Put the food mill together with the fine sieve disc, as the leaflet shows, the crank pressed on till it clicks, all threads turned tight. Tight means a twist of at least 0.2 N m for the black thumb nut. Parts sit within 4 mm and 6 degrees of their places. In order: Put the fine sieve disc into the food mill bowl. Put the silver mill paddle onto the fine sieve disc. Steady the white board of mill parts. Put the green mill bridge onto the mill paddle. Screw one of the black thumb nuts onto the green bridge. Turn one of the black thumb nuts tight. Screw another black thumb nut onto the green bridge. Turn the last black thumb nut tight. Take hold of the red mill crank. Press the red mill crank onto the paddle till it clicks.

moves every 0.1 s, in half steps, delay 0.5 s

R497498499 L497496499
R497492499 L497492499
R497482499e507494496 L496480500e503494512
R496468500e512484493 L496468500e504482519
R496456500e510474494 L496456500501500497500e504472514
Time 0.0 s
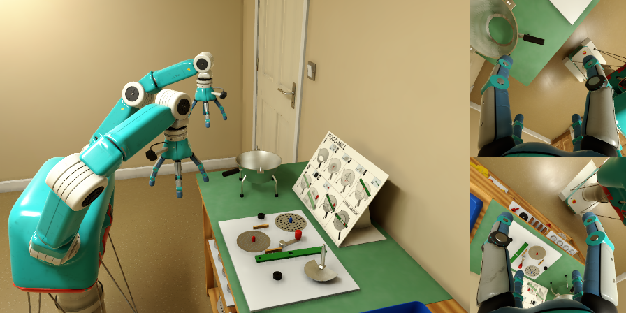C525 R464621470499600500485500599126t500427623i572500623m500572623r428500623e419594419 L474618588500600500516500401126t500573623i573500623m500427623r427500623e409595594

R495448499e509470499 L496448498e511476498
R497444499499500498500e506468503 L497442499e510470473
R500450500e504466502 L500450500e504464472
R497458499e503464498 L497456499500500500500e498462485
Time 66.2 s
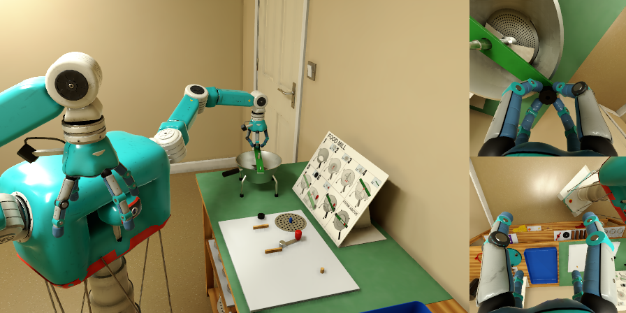C525 R447584377500600501558500582126t500427623i572500623m500572623r428500623e384565368 L527666639500600501400500503025t500519623i519500623m500480623r480500623e461603608

L500498500500608500500t500483491i476500486m500523487r524500486e495514503
L500498500500610500500i477500486
L500498500500610500500
L500498500500612500500e499510503
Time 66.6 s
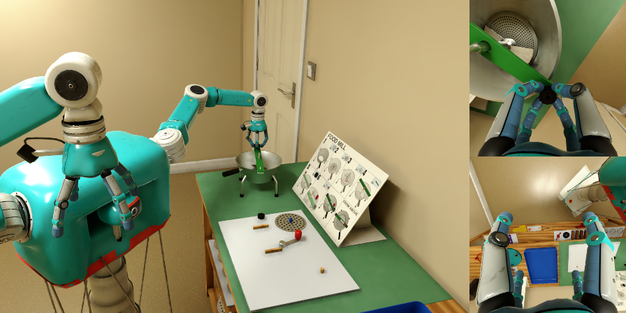C525 R447584377500600501558500582126t500427623i572500623m500572623r428500623e384565368 L527666639500600501401500511022t500517623i517500624m500482623r482500623e461603608

L500498500498612501500
L500498500498610501500e501512502
L500498500500612500500
L500498500500612500500
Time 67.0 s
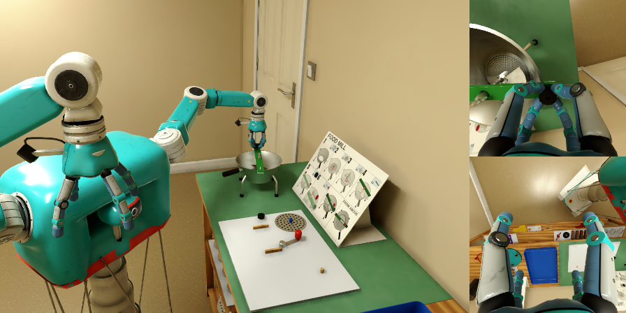C525 R447584377500600501558500582126t500427623i572500623m500572623r428500623e384565368 L527666639500600501439499579019t500516623i516500622m500483622r483500623e461605609

L500498500500612500500e499510503
L500498500500612500500
L499498498500612500500
L499498498500610500500e502512503
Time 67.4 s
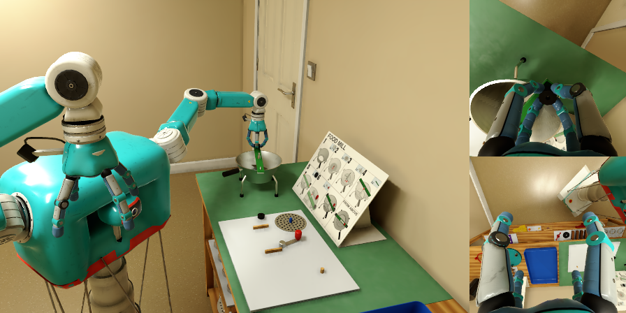C525 R447584377500600501558500582126t500427623i572500623m500572623r428500623e384565368 L527666639500600500520500598019t500516623i516500623m500483622r483500623e461607609

L500498500498612501500
L499498498498612501500
L499498498500610500500e498506501
L500498500500610500500
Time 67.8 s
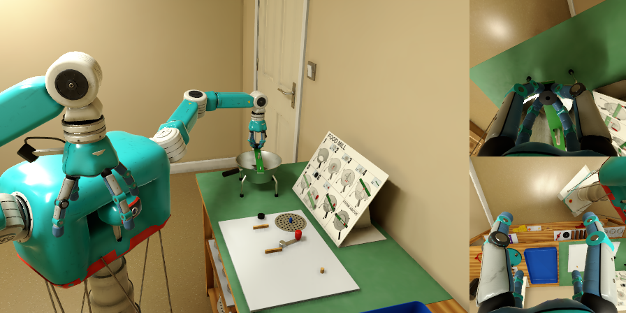C525 R447584378500600501557500582126t500427623i572500623m500572623r428500623e384565368 L527666639500600501587500550019t500516623i516500623m500483622r483500623e461609610

L498498501500612500500e498508501
L498498501500612500500
L498498501500612500500
L498498501500612500500e498506501
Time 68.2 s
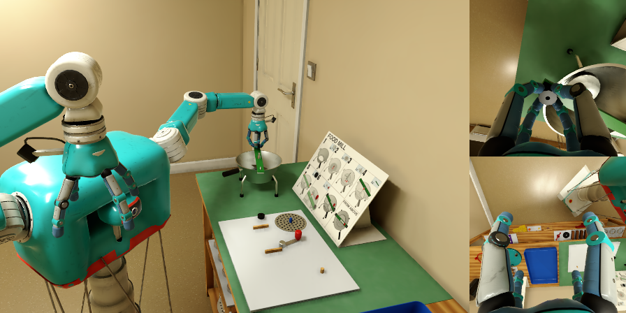C525 R447584377500600501558500582126t500427623i572500623m500572623r428500623e384565368 L527666639499600501595501468019t500516623i516500623m500483622r483500622e461610610

L498498501500610500500
L498498501500610500500e502510503
L499498503500612500500
L499498503500604500500
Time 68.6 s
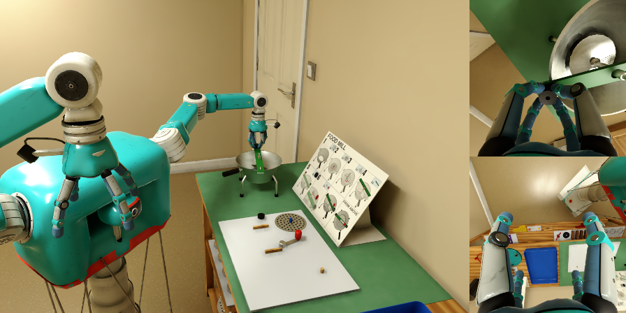C525 R447584377500600501558500582126t500427623i572500623m500572623r428500623e384565368 L527667639500600501539501408019t500516623i516500622m500483622r483500623e461611610

L499498503501566502500
hold
hold
hold
